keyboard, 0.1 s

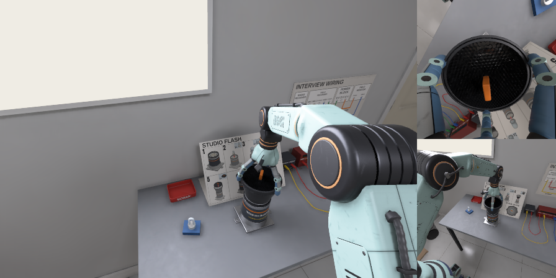R 199 514 532, -1 100 -1, -51 0 86, 142, tips 0 -81 146, 72 41 145, -71 41 146. Base. Camera 748, 0 54 84, 100 0 0

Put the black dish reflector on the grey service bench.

> r3 w1 x9
